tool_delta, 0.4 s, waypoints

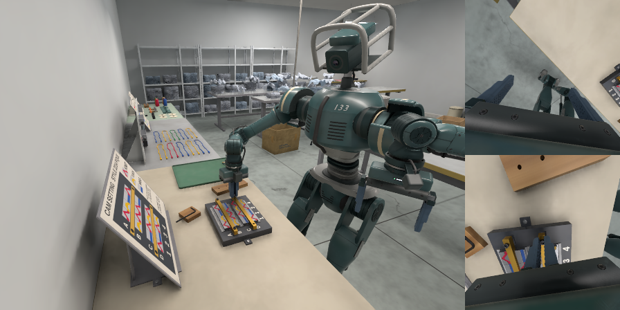R 3 516 828, 0 100 0, 88 0 47, 9. L 365 342 450, 0 100 0, -80 0 60, 110. Base. Camera 574, 0 38 92, 100 0 0

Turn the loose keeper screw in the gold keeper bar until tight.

R502499499500500470515 L500500500 B500500500
